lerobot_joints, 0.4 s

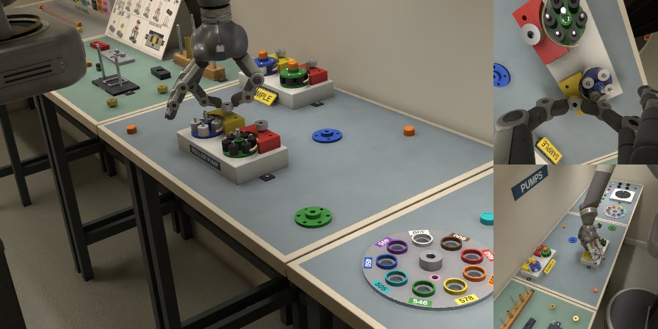R joints 7 41 18 124 -40 23 -115, 478 72 86, 0 0 -100, -85 52 1, 18, tips 0 -23 158, 30 112 166, 0 18 160, -30 113 166. Torso joints 925. Base. Camera -175 -1113 602, 45 78 -44, 84 -54 -10
{"j1.pos": 6.7, "j2.pos": 40.5, "j3.pos": 17.9, "j4.pos": 124.3, "j5.pos": -40.4, "j6.pos": 23.3, "j7.pos": -114.6, "grip.pos": 12, "thumb_x.pos": 0.0, "thumb_y.pos": -23.4, "thumb_z.pos": 158.0, "index_x.pos": 30.3, "index_y.pos": 112.2, "index_z.pos": 166.2, "middle_x.pos": 0.0, "middle_y.pos": 18.1, "middle_z.pos": 160.3, "ring_x.pos": -30.3, "ring_y.pos": 112.7, "ring_z.pos": 165.9, "t1.pos": 925.2, "forward.pos": 0.0, "left.pos": 0.0, "turn_left.pos": 0.0}

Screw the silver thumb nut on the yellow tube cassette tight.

{"j1.pos": -2.8, "j2.pos": 39.4, "j3.pos": 7.7, "j4.pos": 124.1, "j5.pos": -21.2, "j6.pos": 20.3, "j7.pos": -75.5, "grip.pos": 2, "thumb_x.pos": 0.0, "thumb_y.pos": -20.1, "thumb_z.pos": 156.9, "index_x.pos": 30.3, "index_y.pos": 113.0, "index_z.pos": 166.0, "middle_x.pos": 0.0, "middle_y.pos": 13.1, "middle_z.pos": 158.3, "ring_x.pos": -30.3, "ring_y.pos": 112.3, "ring_z.pos": 166.1, "t1.pos": 925.0, "forward.pos": 0.0, "left.pos": 0.0, "turn_left.pos": 0.0}
